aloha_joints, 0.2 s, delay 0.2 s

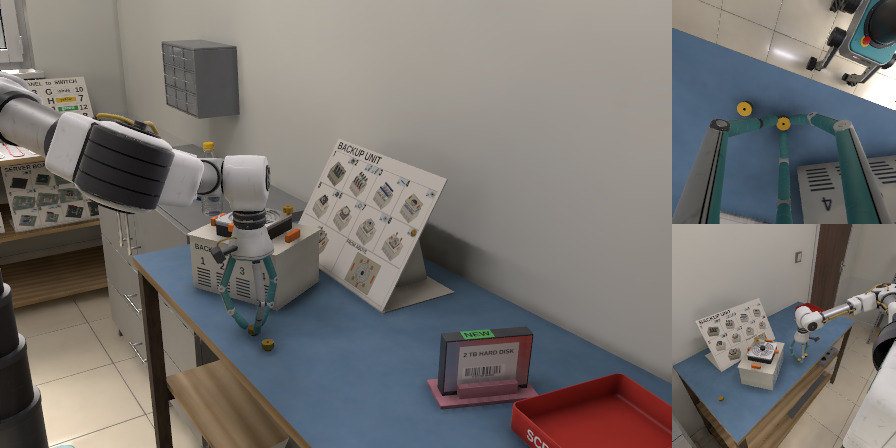R joints 72 71 -97 124 70 -73 -24, 440 -333 843, 0 0 -100, 17 99 1, 21, tips 0 -17 199, 15 8 199, -15 8 199. Torso joints 412. Base. Camera -35 -1371 1463, 50 79 -35, 85 -53 1
[1.252, 1.242, -1.687, 2.168, 1.225, -1.280, -0.415, 0.12, 0.000, -0.017, 0.199, 0.015, 0.008, 0.199, -0.015, 0.008, 0.199, 0.412, 0.000, 0.000, 0.000]

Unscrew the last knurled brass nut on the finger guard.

[1.393, 1.231, -1.591, 2.214, 1.397, -1.454, -0.116, 0.18, 0.000, -0.022, 0.199, 0.019, 0.011, 0.199, -0.018, 0.010, 0.199, 0.416, 0.000, 0.000, 0.000]
